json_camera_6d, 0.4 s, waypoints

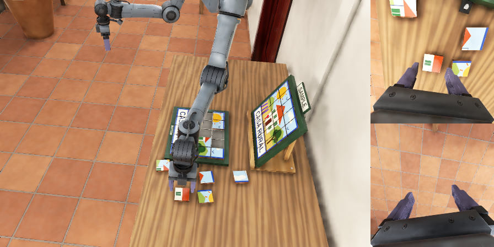R -443 -454 1757, -3 71 71, 24 69 -68, 94. L -11 236 1146, -3 71 70, 100 7 -2, 67. Base. Camera 1873, 3 -71 -71
{"right": {"position": [-0.443, -0.454, 1.757], "rotation": [0.969, -0.150, 0.194, 0.243, 0.690, -0.682], "gripper": 0.094}, "left": {"position": [-0.011, 0.236, 1.146], "rotation": [0.062, -0.701, 0.710, 0.998, 0.067, -0.021], "gripper": 0.067}, "base": [0.000, 0.000, 0.000]}

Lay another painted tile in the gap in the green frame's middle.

{"right": {"position": [-0.443, -0.454, 1.757], "rotation": [0.970, -0.150, 0.194, 0.243, 0.690, -0.682], "gripper": 0.094}, "left": {"position": [-0.012, 0.263, 1.172], "rotation": [0.038, -0.702, 0.712, 0.999, 0.050, -0.004], "gripper": 0.067}, "base": [0.000, 0.000, 0.000]}
